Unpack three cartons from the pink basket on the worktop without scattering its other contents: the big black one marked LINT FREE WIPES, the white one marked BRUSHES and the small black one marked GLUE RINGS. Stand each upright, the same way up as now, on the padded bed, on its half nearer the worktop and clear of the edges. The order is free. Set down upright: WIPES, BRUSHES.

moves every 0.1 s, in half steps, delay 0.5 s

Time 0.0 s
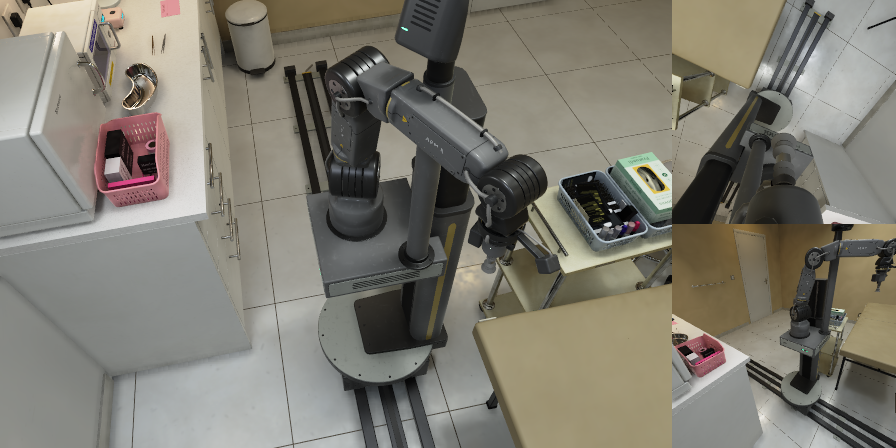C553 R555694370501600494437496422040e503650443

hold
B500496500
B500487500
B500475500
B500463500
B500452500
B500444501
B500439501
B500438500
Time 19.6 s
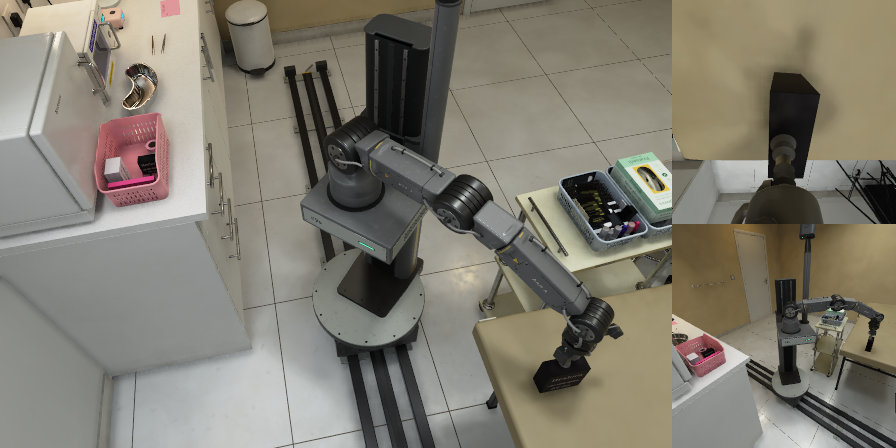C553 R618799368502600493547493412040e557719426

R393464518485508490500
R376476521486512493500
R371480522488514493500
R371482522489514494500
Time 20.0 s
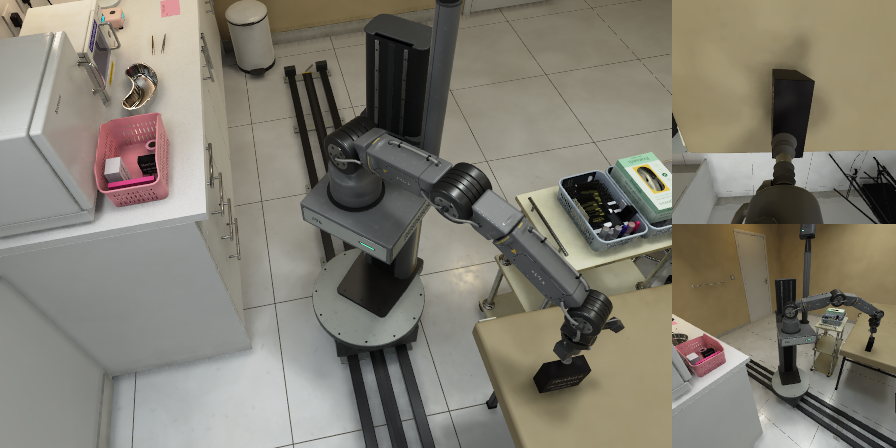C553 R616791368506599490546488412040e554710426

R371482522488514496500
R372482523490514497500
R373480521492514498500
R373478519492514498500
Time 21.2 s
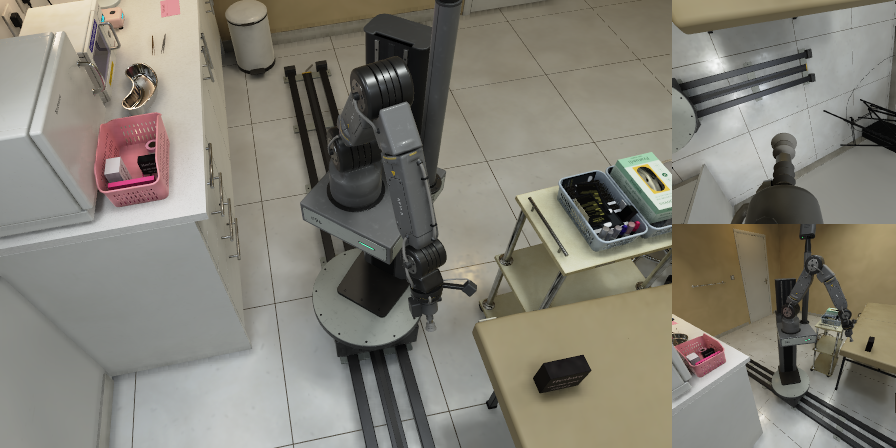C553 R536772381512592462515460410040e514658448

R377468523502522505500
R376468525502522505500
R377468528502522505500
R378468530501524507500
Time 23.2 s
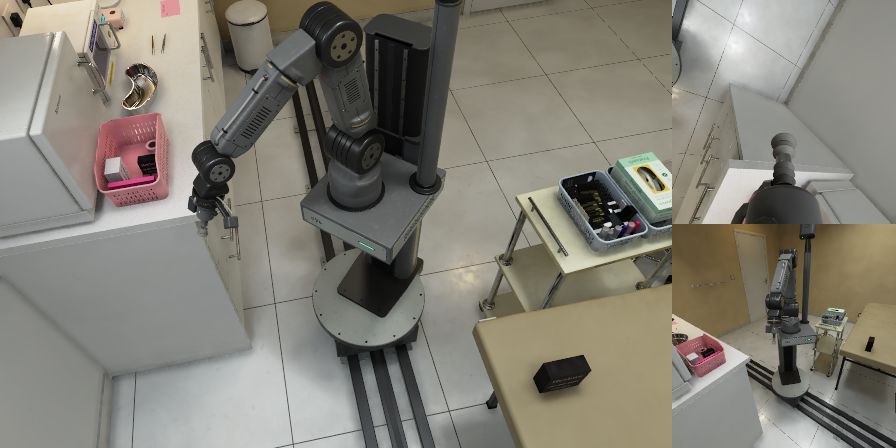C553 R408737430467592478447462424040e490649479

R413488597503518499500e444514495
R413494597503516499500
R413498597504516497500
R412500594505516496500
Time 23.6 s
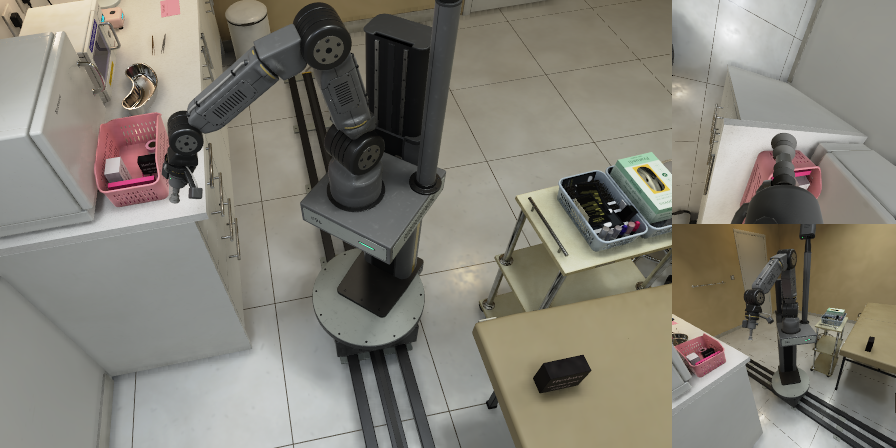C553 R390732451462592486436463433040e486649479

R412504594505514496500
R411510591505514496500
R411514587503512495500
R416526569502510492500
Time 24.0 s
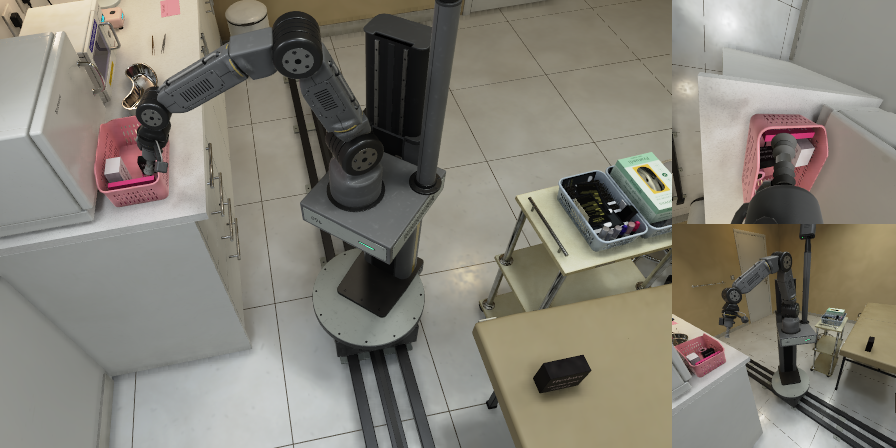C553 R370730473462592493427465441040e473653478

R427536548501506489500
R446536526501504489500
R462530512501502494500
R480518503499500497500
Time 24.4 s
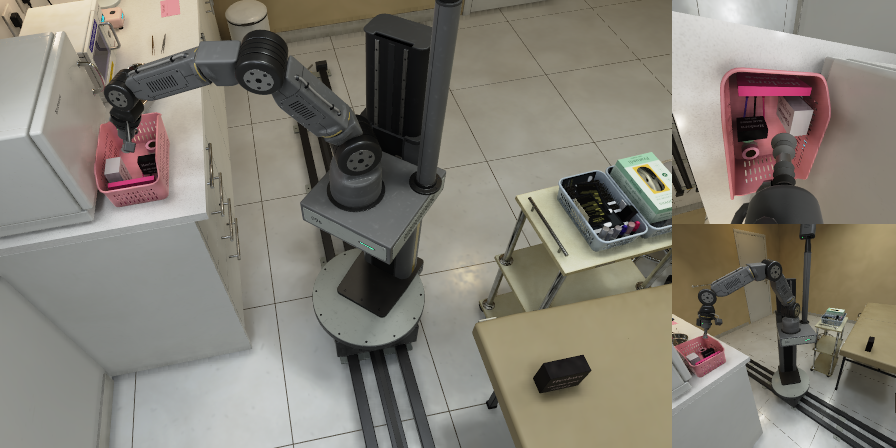C553 R351731493466594500419471449040e454662478

R493506501
R498500499500500500500
hold
hold
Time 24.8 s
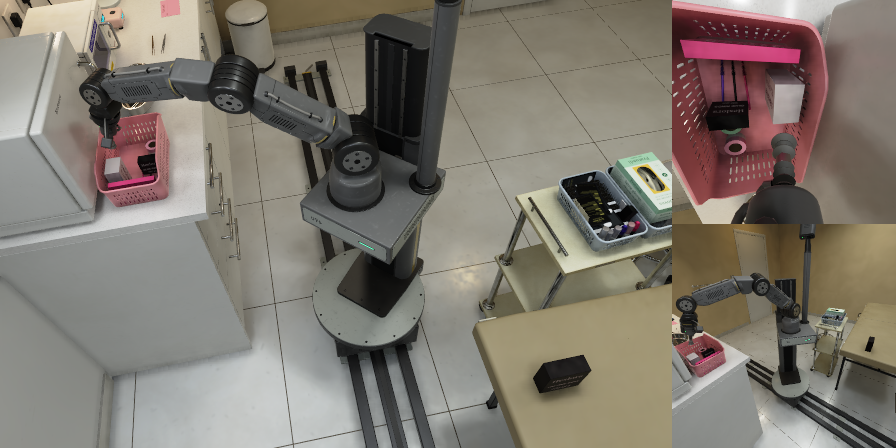C553 R337739502474596502415478452040e436678483

R499504497500500496500
R499512493498500490500
R498522490496500482500
R498528487494500477460
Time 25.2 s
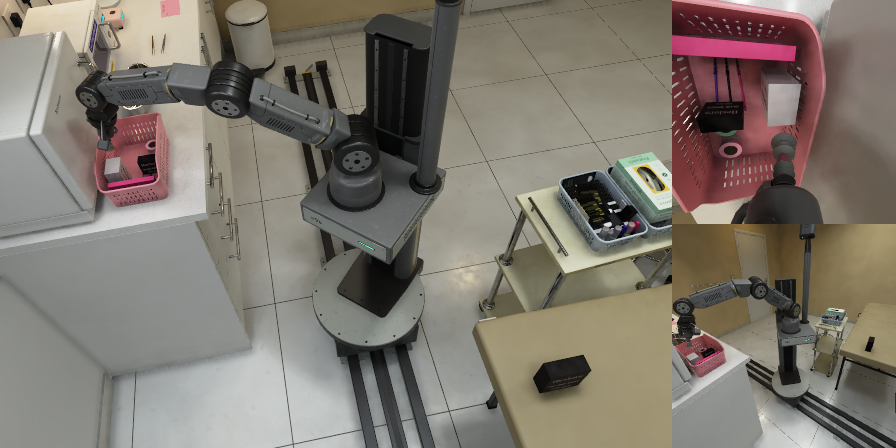C553 R335740503475597502415479452040e432682484

R497538489497500480500
R497546494498498487500
R497542496499500493500
R498532499499500497500
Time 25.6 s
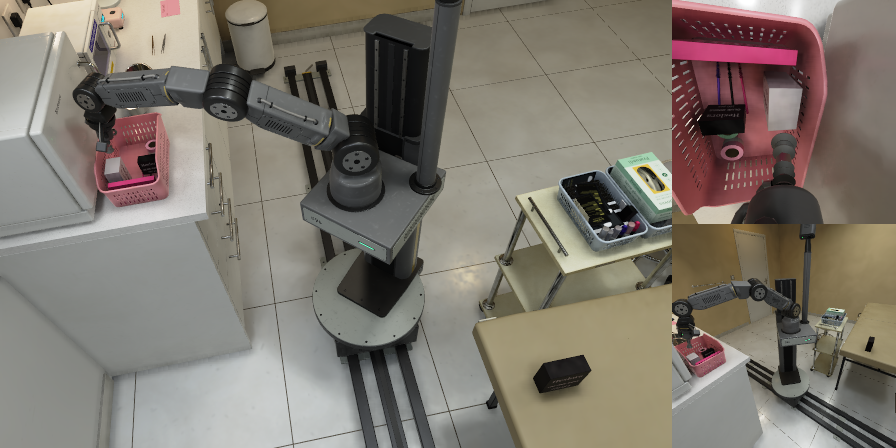C553 R335742502480598501414483452040e431685484

R498516499
R500506500
R500504500
hold
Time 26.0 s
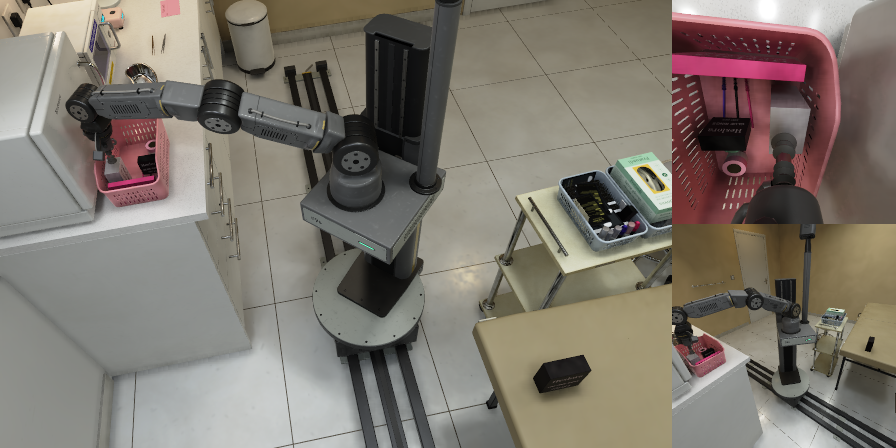C553 R334751500493600499412493452000e424696486

hold
R502492501
R504476502
R506452501501500503500
R511436501500500504500
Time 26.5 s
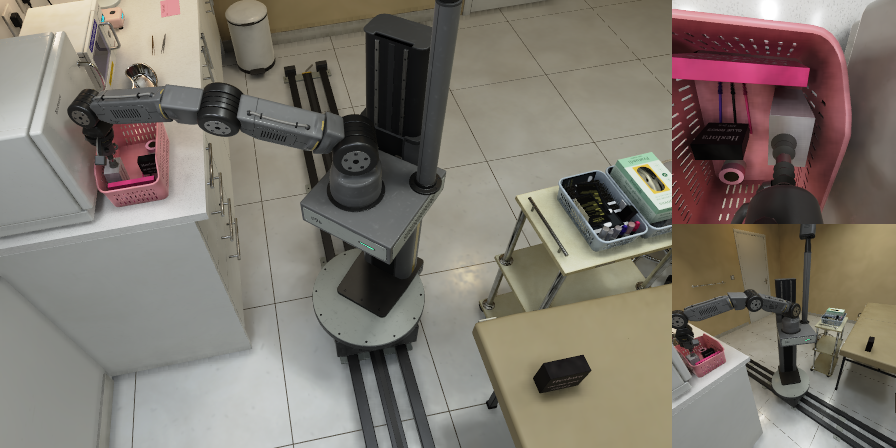C553 R334753499493600498412493452000e423698486

R521424502501500512500
R533418502502500517500
R543416500503500520500
R544420503504502522500
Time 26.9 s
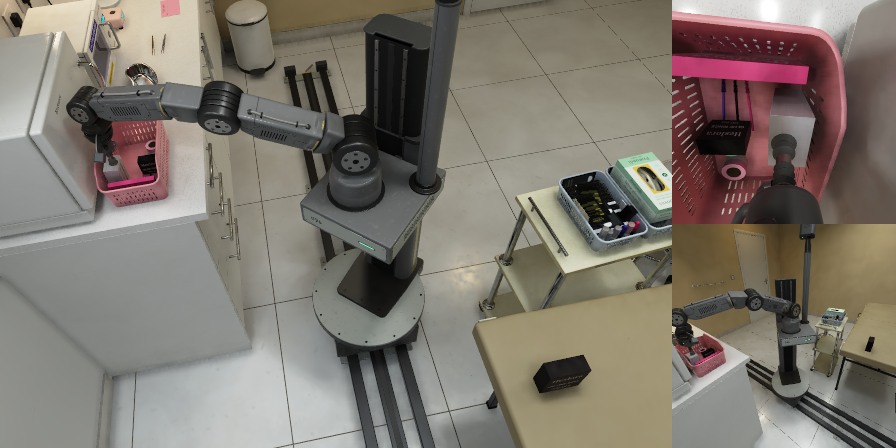C553 R334750500493600498412493452000e424697486

R541428504505502521500
R538436502504500518500
R527452501503500515500
R518466500502500510500
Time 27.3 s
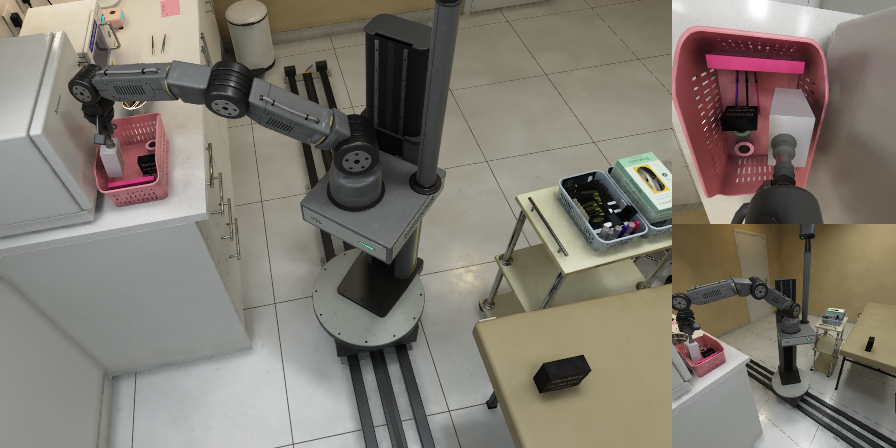C553 R340733500483598499414484452000e432683484

R509482500500500504500
R504494502
hold
R500500500
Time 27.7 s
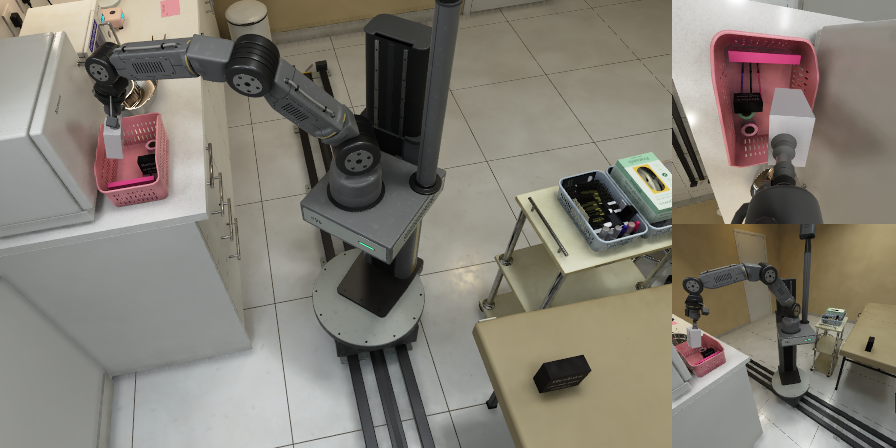C553 R348719500469595502416474452000e448666481

hold
hold
hold
R497500501
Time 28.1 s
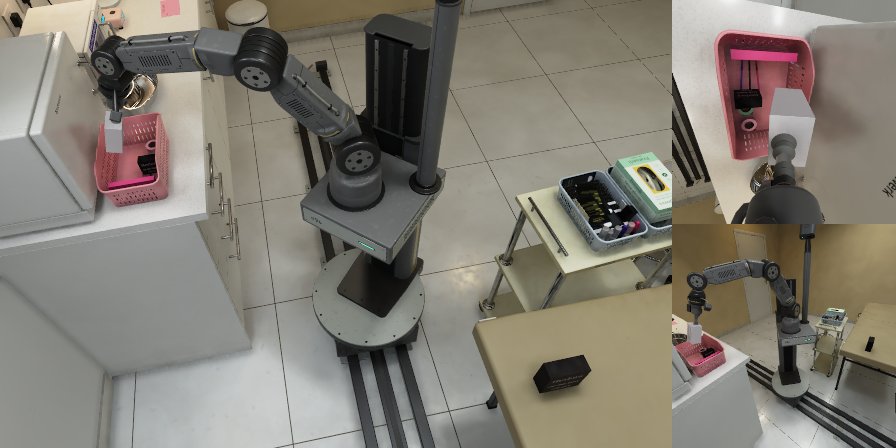C553 R350715501465593503418470452000e453662481

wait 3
R513500484499498502500
R528500465499494502500
R543500444499492502500
R554502427496490503500
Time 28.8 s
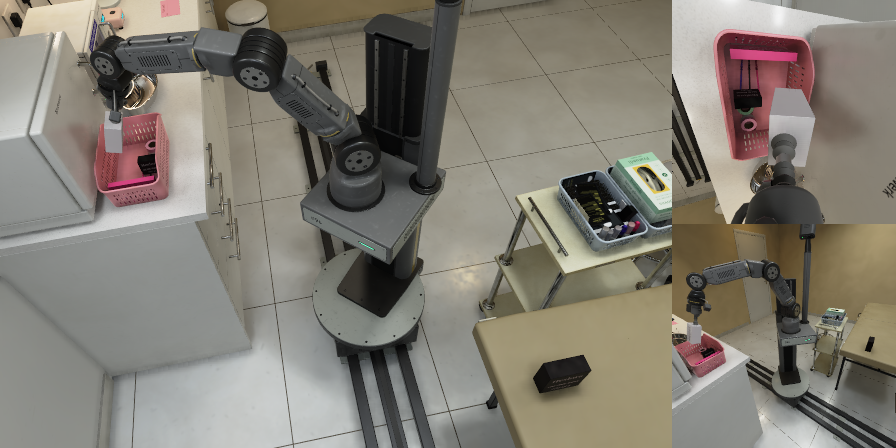C553 R350715501465594503417470452000e453662481

R565502410496486503500
R575504401496484503500
R577508396496484503500
R577508396495484502500
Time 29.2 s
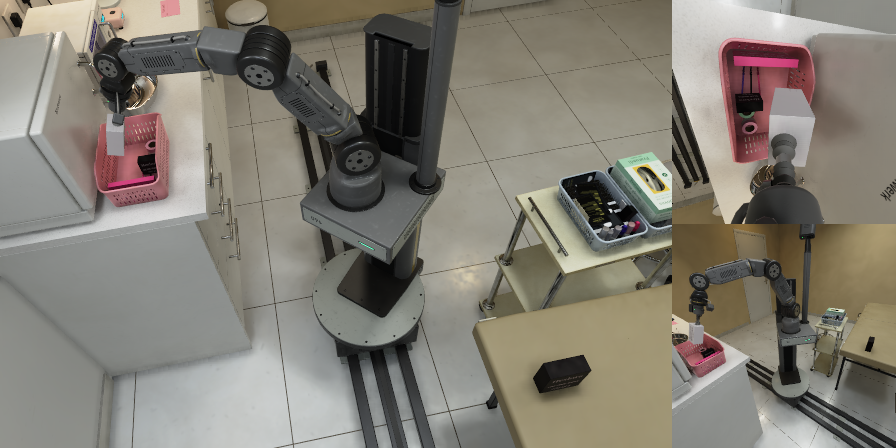C553 R353715497464593502419469450000e456660480

R579510397496484500500
R578514399496484500500
R577516396496482500500
R578518399496482498500
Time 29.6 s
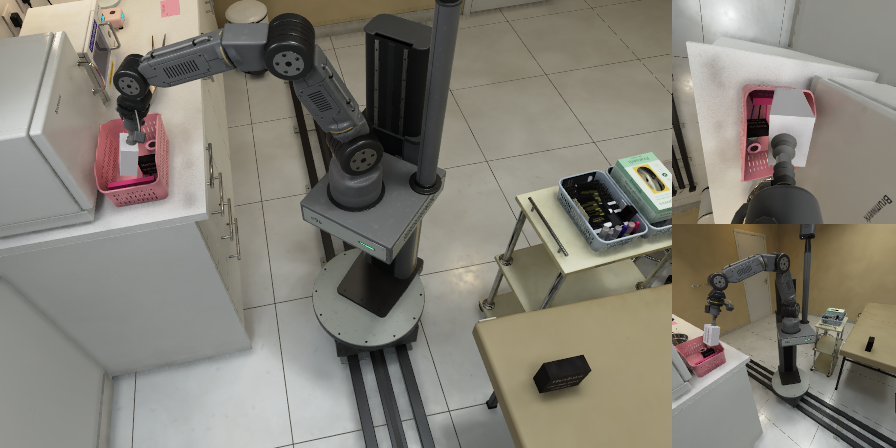C553 R367716478462592496425466443000e472653478

R578522399496482498500
R578526399495482497500
R579530401495480497500
R580532404495480497500
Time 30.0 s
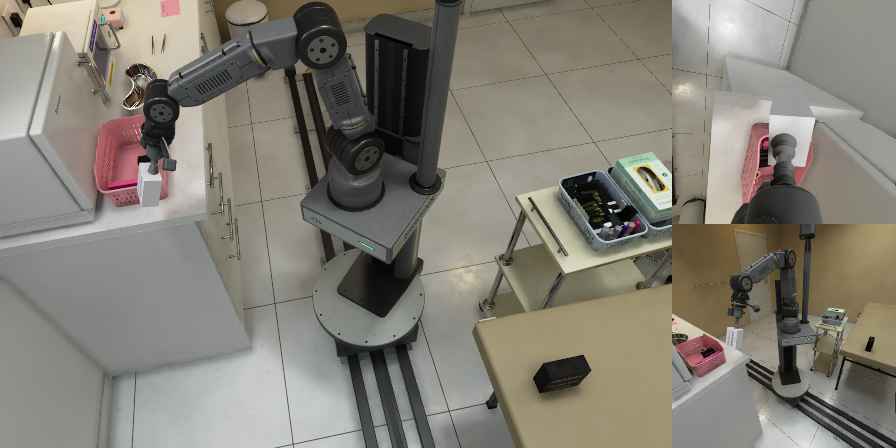C553 R384718455461591488433463436000e485649480

R585532407496480495500
R591534412496478495500
R596538422496478495500
R600538431496478495500
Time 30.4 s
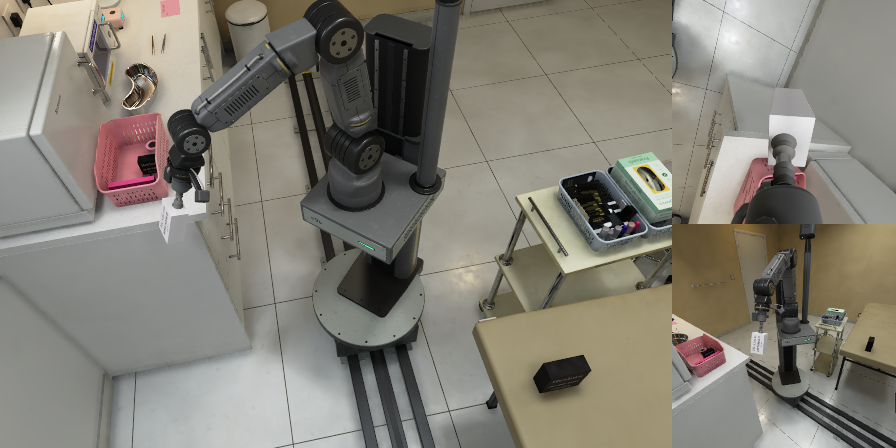C553 R400722435464591481441462429000e492648482

R605540438497478496500
R610540445498478495500
R616542455498478495500
R617542467498478495500
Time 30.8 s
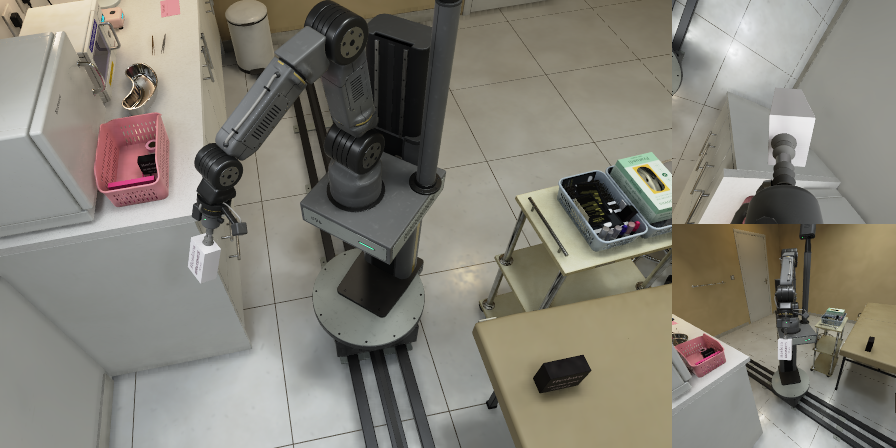C553 R421731412470591472453461421000e493648480

R620542475499478493500
R621542480499478493500
R621542485498480495500
R624540488498480495500
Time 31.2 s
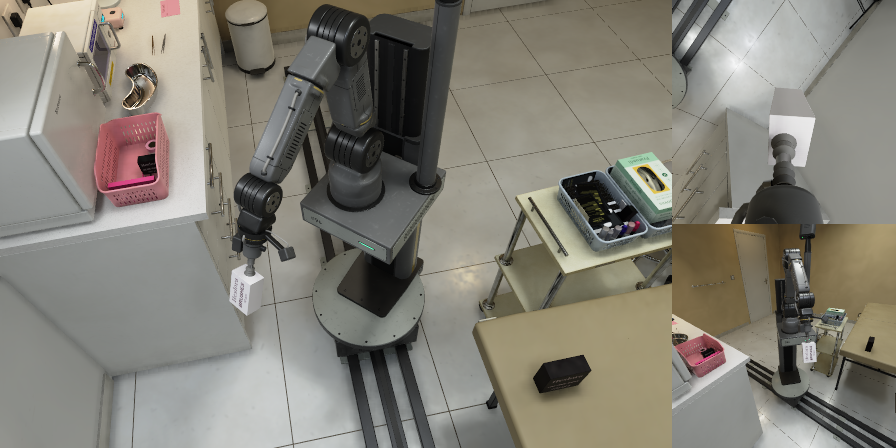C553 R444739398479592466465461415000e494648477

R625538491499478493500
R625538491499478493500
R624536493499480493500
R626536496499480493500
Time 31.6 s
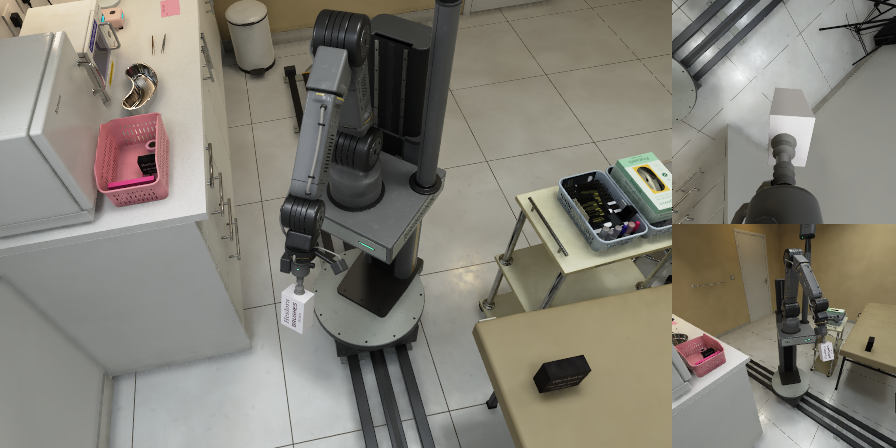C553 R471749391488592463478461410000e496649475

R628534497501478494500
R628532497501478494500
R624532500499480493500
R625530503498480495500
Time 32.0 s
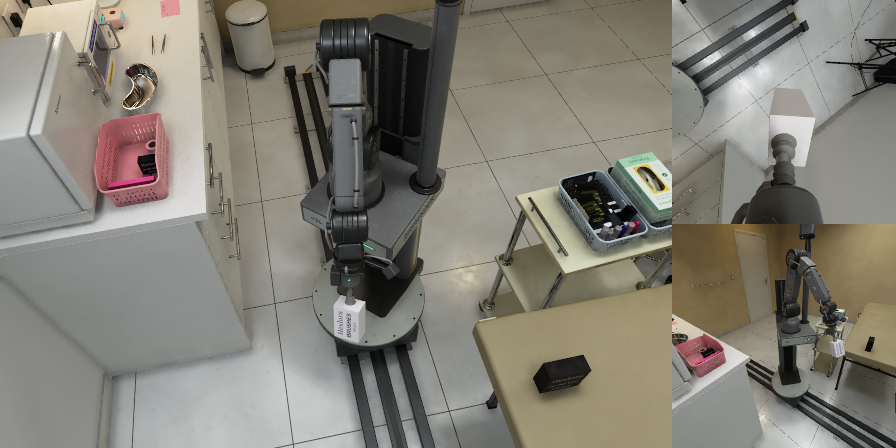C553 R498758389498592461491461408000e498649469

R627528504500480496500
R629528505502480496500
R628526506502482496500
R627526508501482498500e561532471
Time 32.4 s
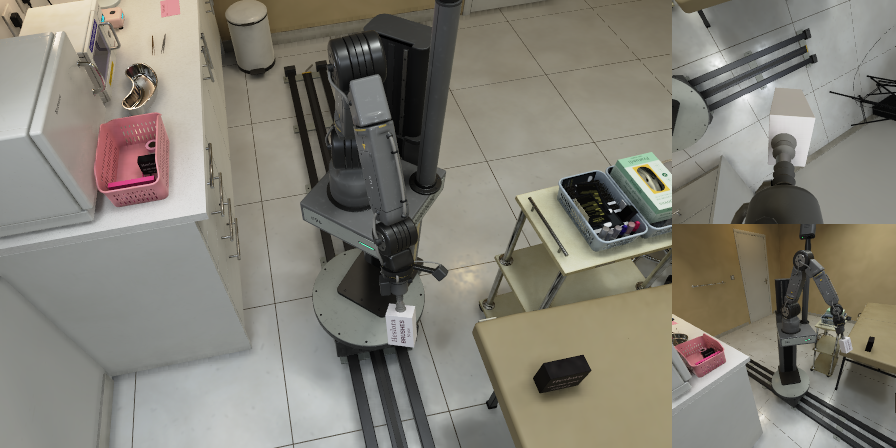C553 R523764388507592462503462408000e504652460

R627524508502482501500
R627522508504484502500
R629518512505486503500
R629518513507486504500
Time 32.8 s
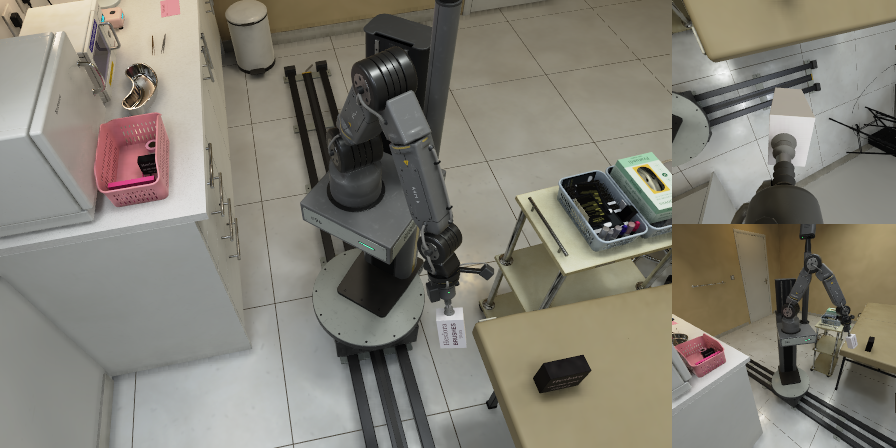C553 R554772389517592465517462409000e517657451

R628516515508486506500
R628516515507488508500
R624522513509488509500
R617530510512488511500
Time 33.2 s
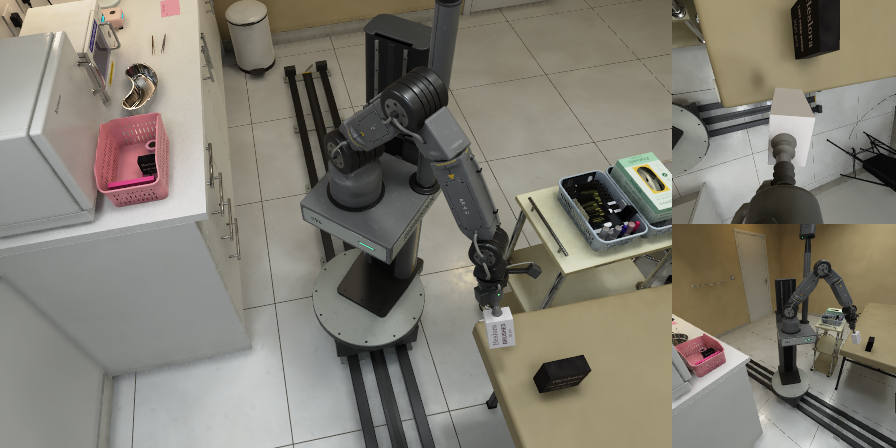C553 R583777391521593469529464411000e531665445

R590546497514494516500
R559560491517498520500
R531562489514498516500
R512556490508500511500
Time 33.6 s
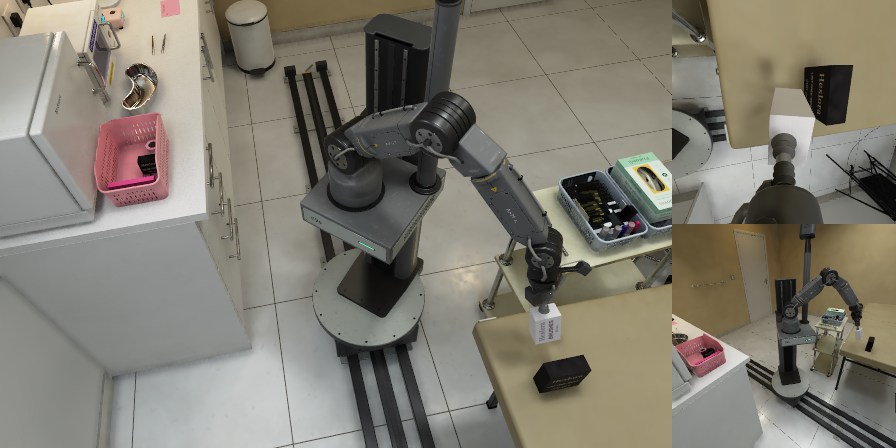C553 R611781394519595477539471413000e545678441

R505542496503500506500
R501528498
R499512497
hold
